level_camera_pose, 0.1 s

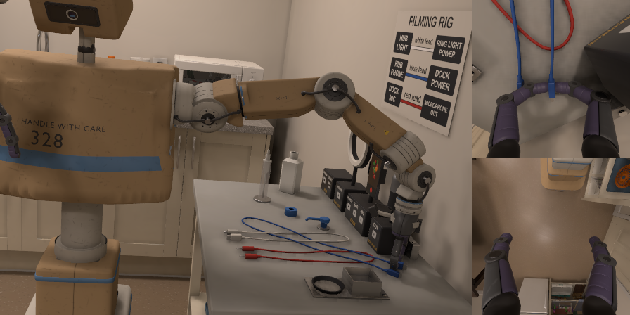R -401 236 773, 0 100 0, 99 0 12, 126, tips 0 -74 146, 0 74 147. L 442 532 1111, 0 100 0, 47 0 89, 5, tips 0 12 129, 0 -10 130. Base. Camera 533, 3 26 96, 99 -11 0
R400559443500600500599500512126t500500500i500500500 L610633528500600500547500589005t500500500i500500500 B500500500

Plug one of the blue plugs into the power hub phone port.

L610633527499600500547500589000t500499500i500502499
